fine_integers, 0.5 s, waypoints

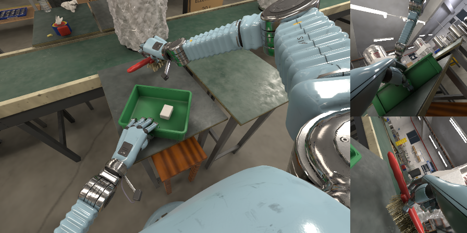R 733 -232 883, 40 -31 -86, 85 48 22, 32, tips 16 66 127, 26 114 128, 7 115 128, -10 65 57, -22 62 50. L 403 -81 807, 32 -47 -82, -54 62 -57, 0, tips 17 -79 124, 25 -97 127, 6 -94 126, -11 -93 122, -28 -96 105. Camera 123 -33 1299, 51 -27 -82, -46 -89 0
73342,-23235,88318,13749,22198,-688,3167,1562,6631,12703,2625,11429,12765,690,11467,12757,-971,6507,5714,-2203,6218,5045,40301,-8136,80721,-9693,26917,-8682,23,1675,-7908,12432,2530,-9717,12750,644,-9446,12591,-1094,-9334,12238,-2797,-9608,10486

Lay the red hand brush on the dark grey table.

73316,-23253,88379,13743,22181,-700,1667,1646,8111,12440,2413,10001,12467,632,10109,12266,-992,6541,5706,-2144,6217,5025,40276,-8132,80492,-9742,26971,-8729,304,1657,-7665,12458,2499,-9962,12755,645,-9656,12600,-1094,-9584,12238,-2778,-9825,10509
